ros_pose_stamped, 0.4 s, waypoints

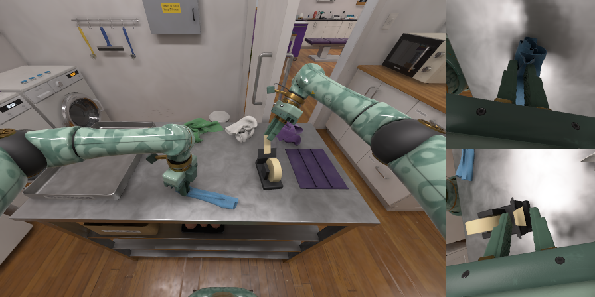R 581 -168 126, -31 47 -83, 95 8 -32, 26. L 421 130 17, -13 5 -99, 92 -36 -14, 11. Base. Head 0 45. Camera 163 0 477, 71 0 -71, 0 -100 0
right_pose: {position: {x: 0.5815, y: -0.1684, z: 0.1258}, orientation: {x: -0.677, y: -0.674, z: -0.056, w: 0.290}}
right_gripper: {position: 0.0257}
left_pose: {position: {x: 0.4207, y: 0.1302, z: 0.0175}, orientation: {x: -0.825, y: -0.561, z: 0.040, w: 0.059}}
left_gripper: {position: 0.0106}
base: {forward: 0.0000, left: 0.0000, turn_left: 0.000}
head: {pan: 0.000, tilt: 0.786}

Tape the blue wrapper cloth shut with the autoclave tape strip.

right_pose: {position: {x: 0.5801, y: -0.1674, z: 0.1222}, orientation: {x: -0.677, y: -0.674, z: -0.056, w: 0.290}}
left_pose: {position: {x: 0.4206, y: 0.1303, z: 0.0162}, orientation: {x: -0.825, y: -0.561, z: 0.040, w: 0.059}}
head: {pan: -0.001, tilt: 0.786}
